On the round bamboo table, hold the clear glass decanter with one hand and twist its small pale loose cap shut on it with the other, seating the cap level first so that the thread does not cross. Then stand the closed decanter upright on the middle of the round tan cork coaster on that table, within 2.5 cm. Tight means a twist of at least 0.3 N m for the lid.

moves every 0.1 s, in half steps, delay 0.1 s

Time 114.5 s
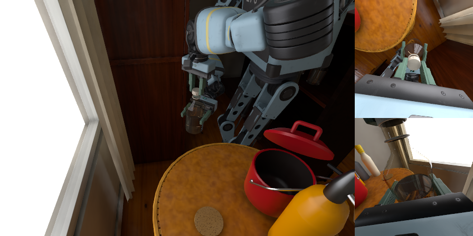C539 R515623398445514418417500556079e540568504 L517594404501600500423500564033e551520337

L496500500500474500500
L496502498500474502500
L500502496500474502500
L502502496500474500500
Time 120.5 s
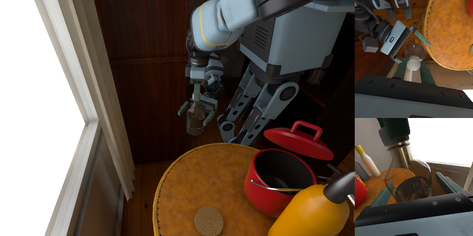C539 R515623398445514418417500556109e540568504 L518598403500600500486500401033e543505342

hold
hold
hold
L498494498
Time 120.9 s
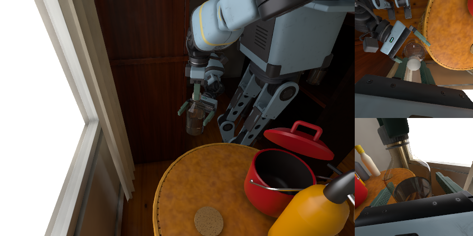C539 R515623398445514418417500556109e539568504 L518598403500600500486500401033e543505342

L488494483
L474494461
L463494439498498500500e521484478
L459490423498496500500e525484475
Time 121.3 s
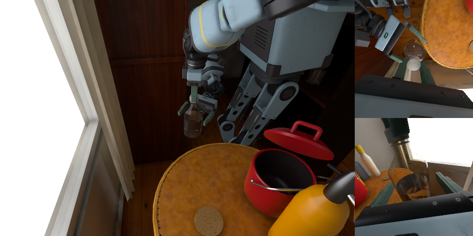C539 R515623398445514418417500556109e539568504 L515598399500600500486501401033e545504340

L472490410498486502500e541490462
L493494405498476502500
L511494403500470500500e568512449
L517494403500466500500
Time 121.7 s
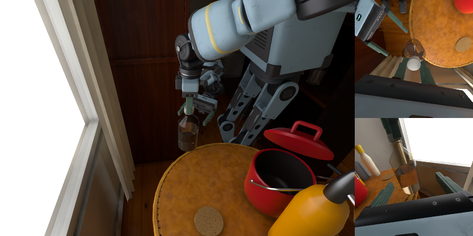C539 R515623398445514418417500556109e539568504 L509598378500600499499499400033e553503332

L521496402498464500500
L519496404498466500500
L519494404500466500500
L519494404500464500500
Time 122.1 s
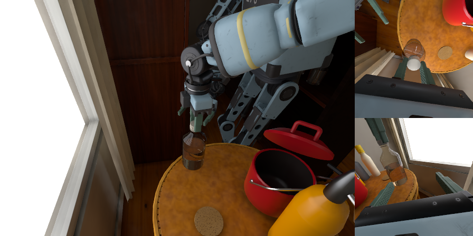C539 R515623398445514418417500556109e539568504 L514598356500600499525499403033e569504322

L519496404498464500500
L519494406498466500500e550496484
L519494406500466502500e544494487
L519494406500466502500
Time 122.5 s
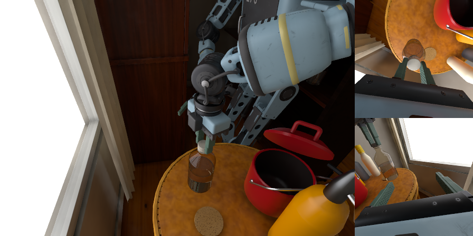C539 R515623398445514418417500556109e539568504 L518598334500600500550499413033e581505318

L518494410498468500500
L516494417498470500500
L514494431498474500500
L512494449500482500500
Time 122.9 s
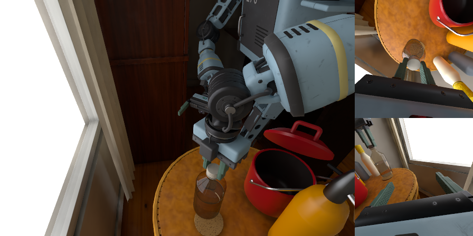C539 R515623398445514418417500556109e540568504 L522598315500600499569499428033e589505316

L505494472500490500500
L501494492
hold
hold
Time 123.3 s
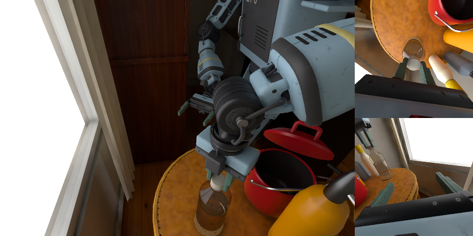C539 R515623398445514418417500556109e540568504 L523598310500600499574499433033e590505315

hold
hold
L500512500
L500530500
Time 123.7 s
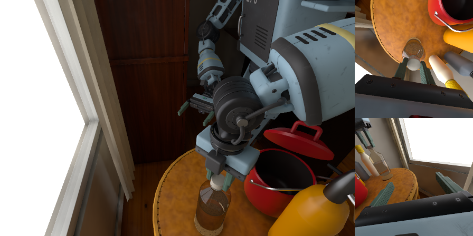C539 R515623398445514418417500556109e540568504 L523598310500600499574499433033e590505315

L500530500
L500520498
L500512500
L502506502
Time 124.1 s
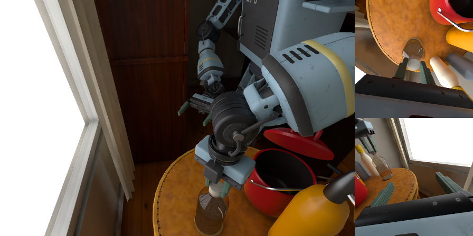C539 R515623398445514418417500556109e540568504 L523604309500600499574499433033e587507316

L502508502
hold
hold
L500496500
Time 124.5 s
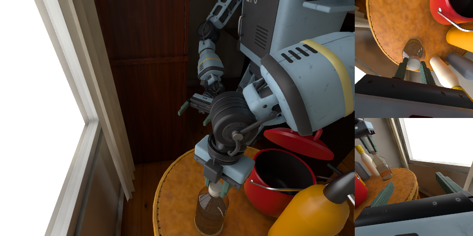C539 R515623398445514418417500556109e540568504 L523604310500600499574499433033e587507316

hold
hold
hold
L500494500
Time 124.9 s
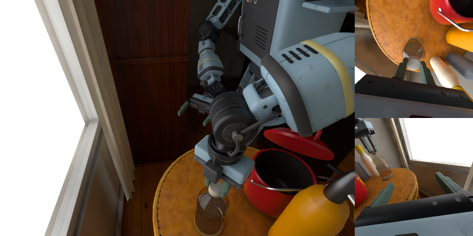C539 R515623398445514418417500556109e539568504 L523604310500600499574499433033e587507316

L500494500
hold
hold
L500494502500500500540
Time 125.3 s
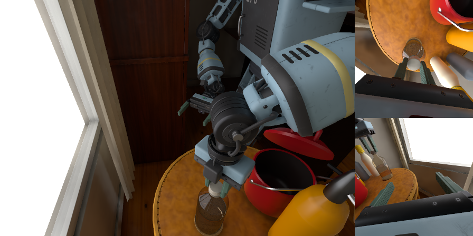C539 R515623398445514418417500556109e539568504 L523604310500600499574499433033e587507316

L500500502500500500540
L502502500500500500536
hold
hold
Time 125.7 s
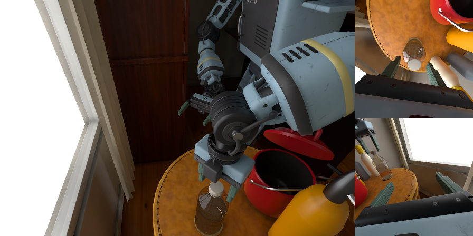C539 R515623398445514418417500556109e540568504 L523604310500600499574500433074e587507316

hold
hold
hold
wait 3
L500488500
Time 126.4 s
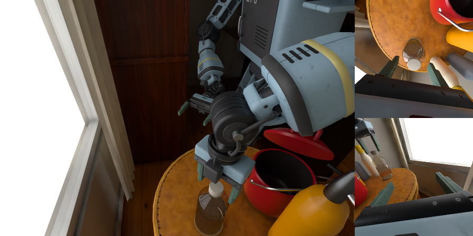C539 R515623398445514418417500556109e540568504 L523604310500600499574500433075e587507316

L502472500
L505452509
L510436521
L513434526
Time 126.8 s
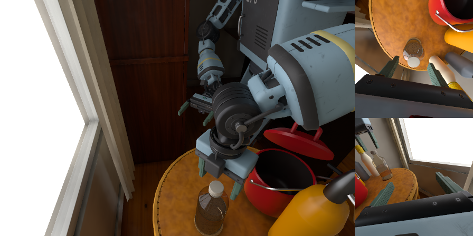C539 R515623398445514418417500556109e540568504 L523599310500600499574500433075e590506315

L513444524
L508466517
L501486506
hold
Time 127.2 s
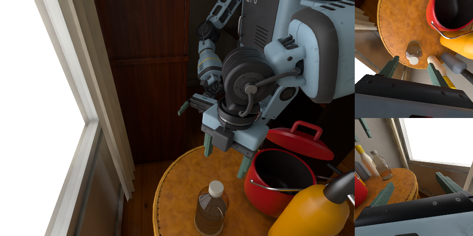C539 R515623398445514418417500556109e540568504 L526587315500600499574500433075e598504314

hold
hold
hold
hold
